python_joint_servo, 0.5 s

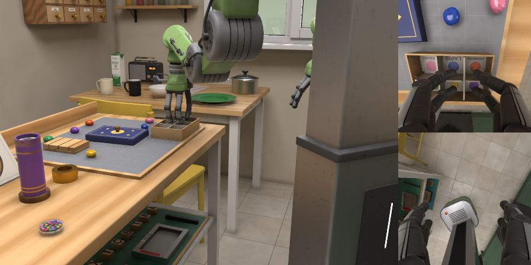R joints 16 -37 62 94 110 162 -153, 367 -272 105, 4 2 -100, -40 -91 -3, 126, tips 18 -74 147, 18 74 147, -18 74 147, -18 -74 147. L joints -7 3 50 51 133 131 -85, 549 141 56, 0 0 -100, 72 -70 0, 29, tips 18 23 146, 18 -23 146, -18 -23 146, -18 23 147. Torso joints 763. Base. Camera -620 578 377, 88 -38 -29, -40 -92 0
right.servo_j([0.278, -0.648, 1.088, 1.646, 1.914, 2.820, -2.676])
right.gripper.move(0.126)
right.move_thumb(0.018, -0.074, 0.147)
right.move_index(0.018, 0.074, 0.147)
right.move_middle(-0.018, 0.074, 0.147)
right.move_ring(-0.018, -0.074, 0.147)
left.servo_j([-0.117, 0.056, 0.878, 0.882, 2.313, 2.287, -1.484])
left.gripper.move(0.029)
left.move_thumb(0.018, 0.023, 0.146)
left.move_index(0.018, -0.023, 0.146)
left.move_middle(-0.018, -0.023, 0.146)
left.move_ring(-0.018, 0.023, 0.147)
torso.move(0.763)
base.move(0.000, 0.000, 0.000)

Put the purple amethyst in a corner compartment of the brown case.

right.servo_j([0.278, -0.648, 1.087, 1.645, 1.914, 2.820, -2.676])
left.servo_j([0.003, 0.074, 0.918, 0.892, 2.233, 2.235, -1.559])
left.gripper.move(0.030)
left.move_index(0.018, -0.024, 0.146)
left.move_ring(-0.018, 0.023, 0.146)
